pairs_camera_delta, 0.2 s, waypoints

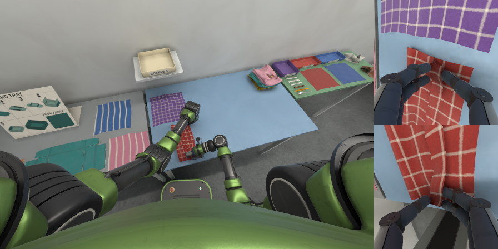R 22 209 850, -46 52 72, 87 12 47, 17, tips 0 -18 146, 12 16 146, -12 16 147. L -26 2 961, -52 43 74, 82 -2 58, 18, tips 0 18 145, 12 -17 146, -12 -17 147. Base. Camera 1634, 0 -48 -88

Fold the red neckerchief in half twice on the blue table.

R: position x=+6 y=-2 z=+1 rotation rx=+0.9 ry=+2.4 rz=-1.3 grip=+6 thumb thumb_x=+0 thumb_y=-3 thumb_z=+0 index index_x=+0 index_y=+3 index_z=+0 middle middle_x=+0 middle_y=+3 middle_z=+0 | L: position x=+6 y=-1 z=+1 rotation rx=+0.9 ry=+2.4 rz=-1.3 grip=+7 thumb thumb_x=+0 thumb_y=+3 thumb_z=+0 index index_x=+0 index_y=-3 index_z=+0 middle middle_x=+0 middle_y=-3 middle_z=+0 | base forward=+0 left=-1 turn_left=+0.0
